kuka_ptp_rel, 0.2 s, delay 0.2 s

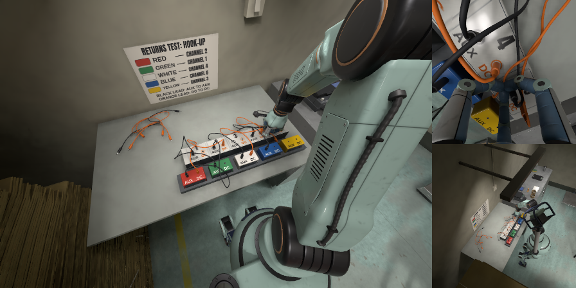R joints 27 18 119 9 34 23, 370 -192 928, 6 0 -100, 54 -84 3, 0, tips 0 -6 133, 8 3 132, -6 4 133. Torso joints 268. Base. Camera 39 189 1503, 51 -17 -85, -31 -95 0

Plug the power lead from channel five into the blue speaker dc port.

GRIP(18.6)
